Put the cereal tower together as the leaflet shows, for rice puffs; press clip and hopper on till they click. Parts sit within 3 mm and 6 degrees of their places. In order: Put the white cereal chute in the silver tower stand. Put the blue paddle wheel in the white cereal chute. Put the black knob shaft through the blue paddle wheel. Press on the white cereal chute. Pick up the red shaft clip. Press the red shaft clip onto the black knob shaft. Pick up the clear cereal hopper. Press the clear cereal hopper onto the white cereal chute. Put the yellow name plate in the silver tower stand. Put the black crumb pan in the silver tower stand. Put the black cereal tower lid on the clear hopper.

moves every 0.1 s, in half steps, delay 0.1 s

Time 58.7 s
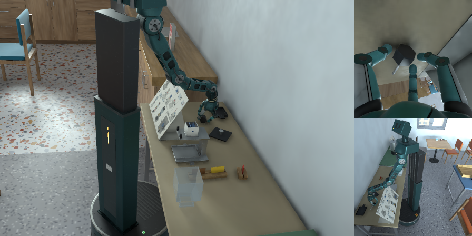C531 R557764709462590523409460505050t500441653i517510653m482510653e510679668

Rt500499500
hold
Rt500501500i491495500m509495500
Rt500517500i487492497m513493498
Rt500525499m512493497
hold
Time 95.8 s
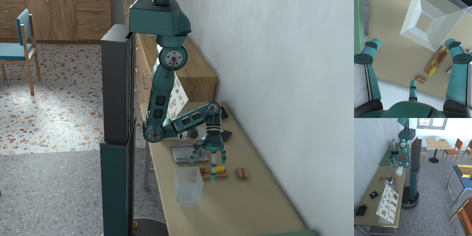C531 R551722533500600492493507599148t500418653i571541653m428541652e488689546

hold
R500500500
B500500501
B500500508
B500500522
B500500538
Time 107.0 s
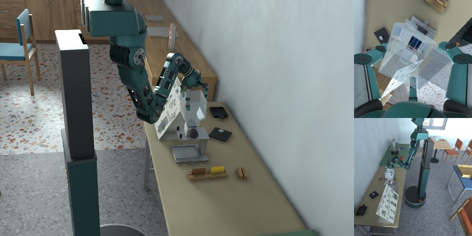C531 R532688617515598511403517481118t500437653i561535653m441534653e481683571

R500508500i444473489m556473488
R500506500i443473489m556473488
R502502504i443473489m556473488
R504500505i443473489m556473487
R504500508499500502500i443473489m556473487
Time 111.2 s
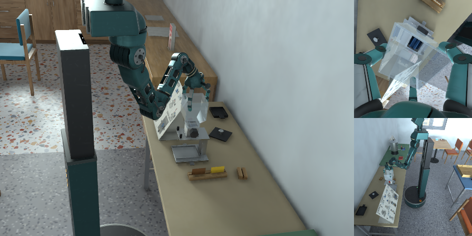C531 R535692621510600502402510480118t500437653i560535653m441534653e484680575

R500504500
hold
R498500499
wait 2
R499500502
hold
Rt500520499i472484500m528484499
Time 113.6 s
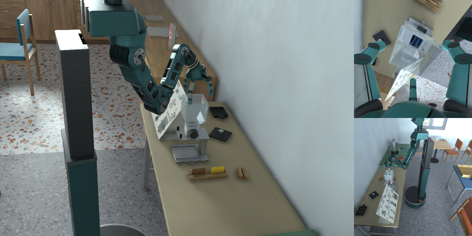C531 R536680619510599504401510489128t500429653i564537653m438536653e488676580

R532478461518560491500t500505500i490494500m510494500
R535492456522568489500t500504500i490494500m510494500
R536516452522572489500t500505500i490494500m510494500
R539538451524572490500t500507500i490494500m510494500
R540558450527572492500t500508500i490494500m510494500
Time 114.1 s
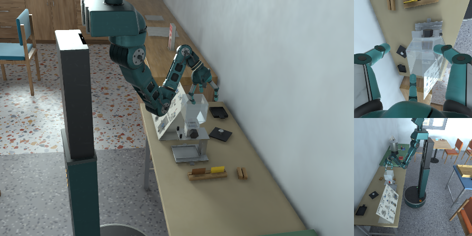C531 R545679609523596513413514547099t500438653i549528653m453527652e490676578

R541572451528570495500t500509500i490494500m510494500
R540580450529570496500t500509500i490494500m510494500
R537582453534570497500t500508500i490494500m510494500
R536584455534568500500t500510500i489494500m510494500
R537588457532566503500t500512500i489494500m510494500
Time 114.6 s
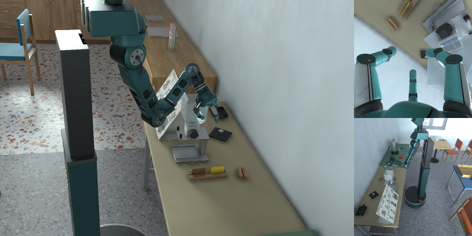C531 R556698596537591520459496591066t500452653i534520653m469518653e487683565

R535594461530566506500t500513500i494497500m504497500
R531598466528566512500t500513500i495497500m504498500
R527600468523566516500t500504499i495497499m505497499
R528600471518564520500t500514495i479488491m520489491
R528602471514562522500t500505500i499499500m499500500
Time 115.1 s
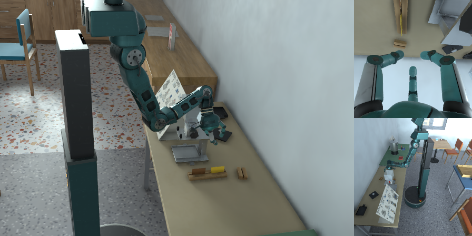C531 R564724586540590518518472594039t500468652i523513652m479512652e489684559

R528600473510560521500t500509498i492495497m507496497
R524592473507554517500t500498502i509505504m490506504
R519578476506546512500
R511556484505532506500
R507534490503518502500
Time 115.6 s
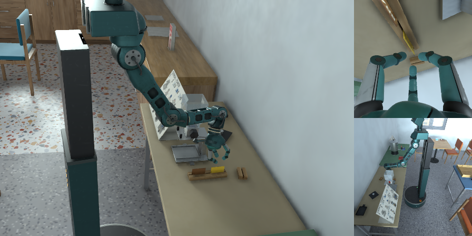C531 R570746580533594509561471574032t500474652i520511652m479512652e502678560

R502516494503508499500
hold
hold
hold
R500506500t500503500i497499500m502499500
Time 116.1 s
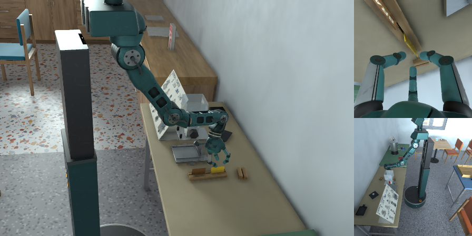C531 R570751579533594508568470567037t500473652i523513653m477514652e504676560

R502512501t500505500i496497500m504498500
R502520501t500505500i495497500
R502528501500498500500t500505500i495497500m504498500
R500534500t500505500i495497500m504498500
R500534500t500505500i495497500m504498500
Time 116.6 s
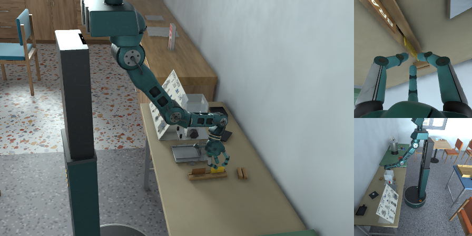C531 R571756579533594508567470568025t500480652i517510653m481511652e506675561

R499526502t500505500i495497500m504497500
R499518502t500505500i495497500m504497500
Rt500505500i495497500m504497500
R500502500t500505500i495497500m505497500
Rt500505500i495497500m505497500
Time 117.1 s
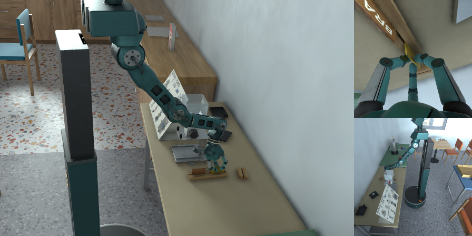C531 R571761579533594508567470568010t500488653i510506653m487508653e509673562

Rt500499500i499499499m505497500
Rt500499499m505497499
Rm506496499
Rt500503499i495497498m503498498
R501498498t500507498i490494495m507496495
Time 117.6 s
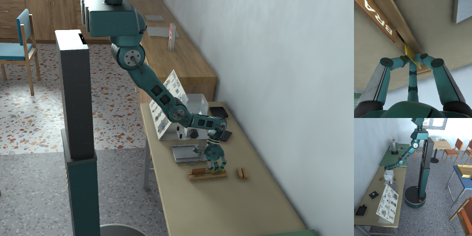C531 R570761579533594508567470568006t500488652i511506653m492505653e509673562

R501492498t500510495i485491491m512493491
R500482500t500510495i483490490m514492491
R498470499m512493492
R499454494503492499500
R495440489508484503500
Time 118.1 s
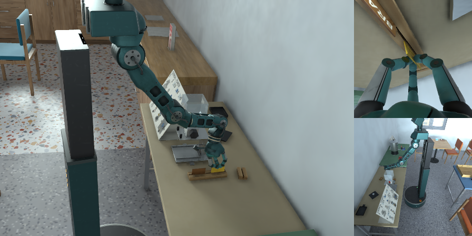C531 R571756579533594509567470568001t500492651i509505653m494504651e507674561

R480436484514470505500
R462438481517456507500
R434446486517446507500
R416454495517440504500
R401462507513440499500
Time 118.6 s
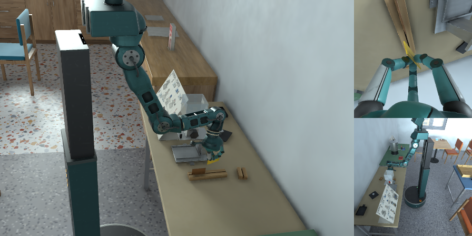C531 R560741576522593531541463583001t500492651i509505653m494504651e495683553

R395464515506442495500
R393464521504446491500
R395462522504448488500
R395462522501452484500
R396460523498456482500
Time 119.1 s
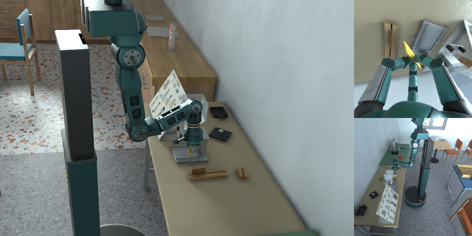C531 R536731580511590542499457590001t500492651i509505653m494504651e472690546

R401458526498460479500
R410456532497464473500
R431464550494466467500
R456476567493466461500
R488492587493466461500
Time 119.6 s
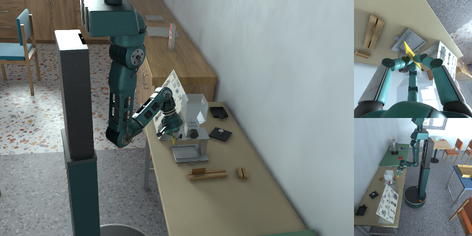C531 R511720590518589543455469584001t500492651i509505653m494504651e454690534

R509504596493468461500
R520508597494470467500
R521510585494476474500
R517506560495484482500
R509504536498490489500
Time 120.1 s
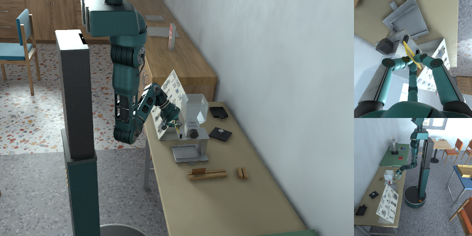C531 R514721613533584543430491570001t500492651i509505653m494504651e460690540

R506502516499494494500
hold
hold
hold
R503502499499500504500
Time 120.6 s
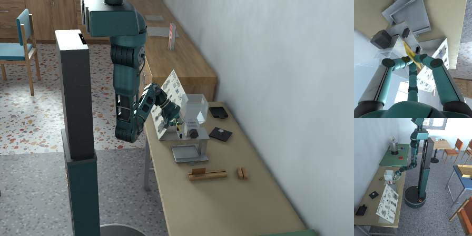C531 R515721616535583544427495568001t500492651i509505653m494504651e462690543

R504504501497500508500
R506508502495500511500
R509510501494498513500
R507510500495498511500
R503508499
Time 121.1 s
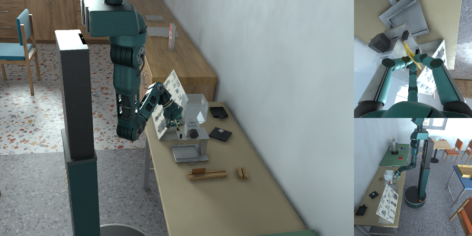C531 R517723616527587541427491568001t500492651i509505653m494504651e463690546

R499506497
R501504496498500499500
R501504496497500498500
R500504500496500499500
R496504499
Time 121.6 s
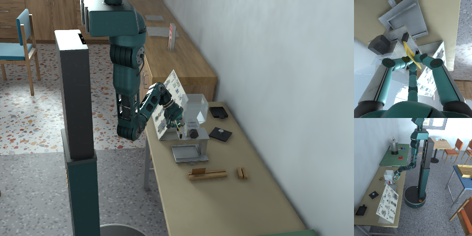C531 R517724616527588540427492567000t500493651i509505653m494504651e463690546

R493502500
R493502500
hold
R503500502498500503500
R508500503498500506500
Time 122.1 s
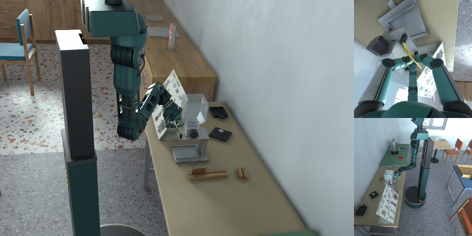C531 R516725616527588539427492568001t500493651i510506654m494504651e463690546

hold
hold
hold
R504500501504500483500t500506497i485492491m510494494
R508500503507500469500t500501499i492496495m504498497
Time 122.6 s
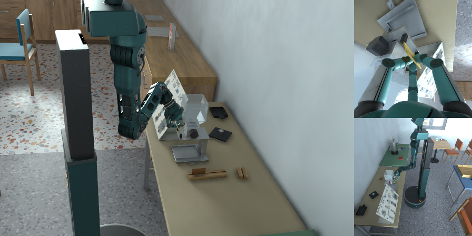C531 R517725616525589538427491568000t500493651i509505654m494504651e464690548

R508502503506500470500t500495501i500500498m496502500
R509504501504500481500t500493501i503502499m494504501
R510508502502500490500m494504501
R510510502501500496500m495503501
R506514502
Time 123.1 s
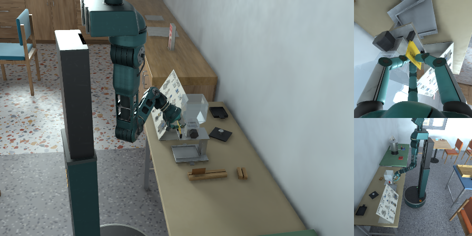C531 R519726617541581541427503568013t500486652i513507653m488507652e462690543

R504514501m498501501
R503516499m500500501
R503516499m501499500
hold
R502504501m502499499
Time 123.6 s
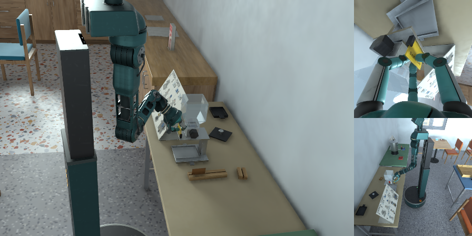C531 R520729617542581541427503568015t500485652i513508653m486508653e462690543

hold
Rm502499499
Rt500497500i502501499m499501499
R500498500t500496500i504502499m498501499
R498498499i504502500m497502500
R496492495
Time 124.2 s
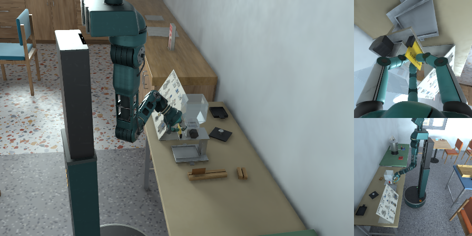C531 R520729617541581541427503568017t500483652i515509652m486508652e462690543

R491484492i500500501
R486472485
R482466480
R484468484
R488476489
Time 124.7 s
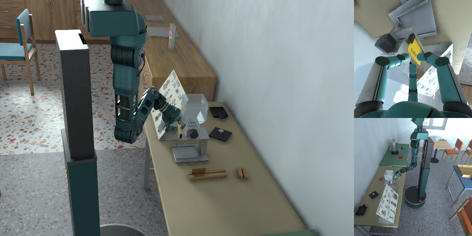C531 R518724614542581541427503568021t500481652i517510653m484510652e461690540

R495488494
hold
hold
R492494497502498501500t500502500i497498500m502499500
R479484495504494501500t500503499i495497498m504497498
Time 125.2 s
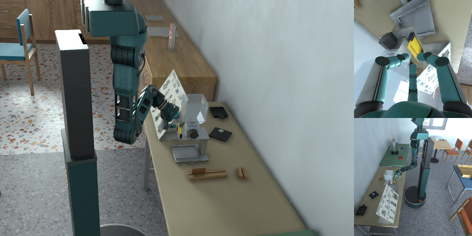C531 R516721612541581541427503568021t500481652i516509653m484510652e460690539

R461466493508488498500t500514493i482490489m518490490
R451448497514484497500t500501500i499499500m501499500
R452434510518478498500t500507497i490494495m509495495
R462426527520474499500t500495503i506504504m495503504
R482430544520474499500t500502500i497498499m504498499
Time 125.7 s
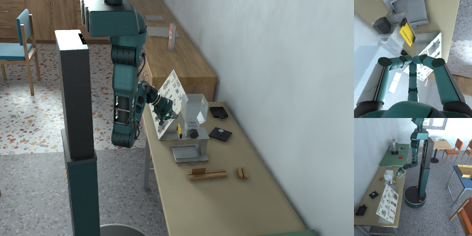C531 R506708613536575555418497557001t500490649i506504649m493504648e459690532

R499440550517478500500t500496503i506504503m495503503
R508458545513486499500t500497502
R508474530507492500500
R504488515503496499500
hold
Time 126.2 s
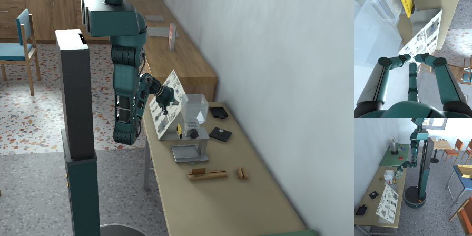C531 R505697624527568568411491544012t500485652i512507652m488507652e460690537

hold
hold
hold
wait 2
R500502500
hold
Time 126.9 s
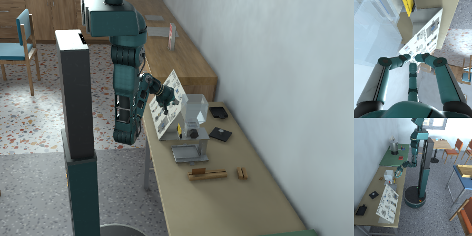C531 R505696624527568568410492544013t500485652i513507652m487507652e460690538

hold
hold
B497500500
B490500500
B479500499
B467500499
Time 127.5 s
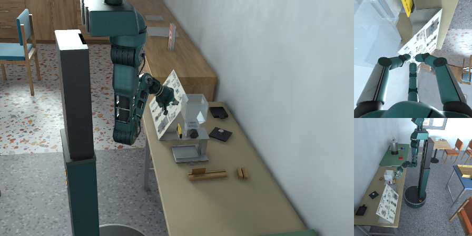C531 R505697624527568568410492544013t500485652i513507652m487507652e459690537

B456500499
B446500499
B440500498
B435500498
B432500499
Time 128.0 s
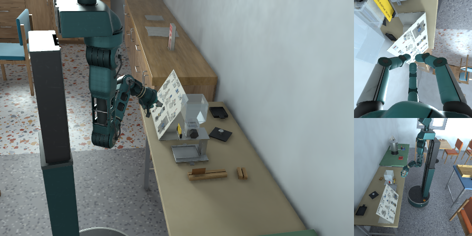C531 R485697616527568568410492544013t500485652i513507652m487507652e437690528

B430500499
B431500499
B435500498
B440500499
B447500499
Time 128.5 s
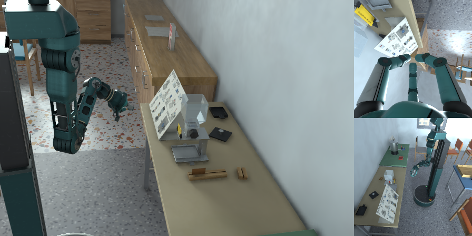C531 R449696601527568568411492544013t500485652i513507652m487507652e404690516

B456500499
B467500499
B478500500
B489500500
B497500503
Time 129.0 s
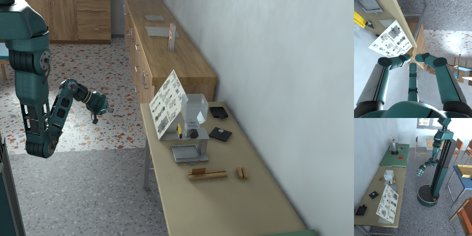C531 R429696593528568568411492545013t500485652i513507652m487507652e384690508

B501500510
B501500519
B500500528
R494498501 B500500536
B500500543
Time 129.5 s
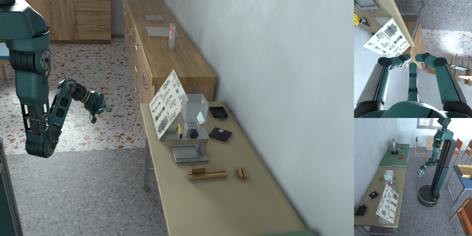C531 R426697596524568569409492540013t500485652i513507652m487507652e383690508

B500500550
B500500556
B500500563
B500500568
R497500500 B500500573
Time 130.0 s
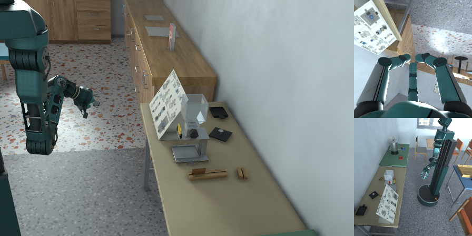C531 R407697606511568572403492523013t500485652i513507652m487507652e382690512

R497500500500498500500 B500500577
B500500581
B500500584
B500500586
B500500586
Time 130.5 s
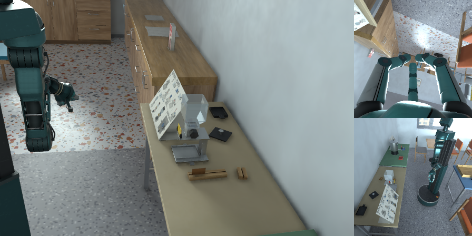C531 R380697613492568573400492497013t500485652i513507652m487507652e379690516

B500500587
B500500587
B501500585
B501500582
B500500579
